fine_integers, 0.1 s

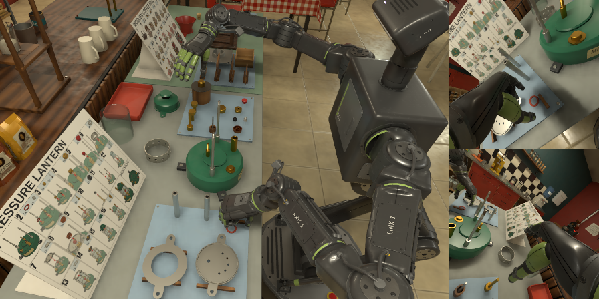R 565 -186 252, 16 35 -92, 36 85 39, 96, tips 15 -12 123, 21 106 124, 4 106 125, -13 107 122, -28 104 102. L 384 228 53, -1 0 -100, -99 14 1, 41, tips 15 -9 126, 14 -86 127, 7 -44 75, -10 -40 66, -21 -39 60. Base. Camera 408 705 808, 3 -71 -71, -99 -9 5
56511,-18625,25183,5943,29407,5872,9600,1503,-1206,12306,2108,10566,12424,398,10634,12532,-1252,10671,12162,-2814,10439,10221,38446,22810,5294,20512,-23727,-160,4070,1484,-948,12586,1444,-8641,12731,666,-4397,7455,-1012,-4007,6610,-2140,-3888,5964,0,0,0

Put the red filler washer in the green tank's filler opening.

56500,-18611,25191,5944,29406,5886,9600,1492,-1200,12307,2113,10562,12425,393,10631,12533,-1256,10666,12164,-2816,10434,10224,38442,22825,5288,20511,-23727,-162,6997,1483,1147,12326,1548,-10513,12390,664,-4395,7462,-1020,-4007,6625,-2064,-3904,5975,1,-6,-1
